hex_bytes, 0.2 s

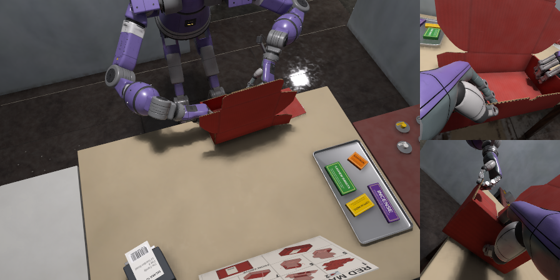R -30 1046 706, 38 92 -8, 88 -34 32, 4, tips 15 41 122, 22 59 124, 4 61 125, -12 64 121. L 144 1020 852, -68 71 -20, -34 -5 94, 0, tips 15 -37 124, 21 -49 124, 4 -50 125, -13 -51 121. Base. Camera 1889, -2 86 52, 100 2 0

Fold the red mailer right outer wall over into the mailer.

8057DA84E90E6B67A5FFF80A7A483080183081C800800800800800800800800800800800800FFF800800800800800800800800800800800800800800800
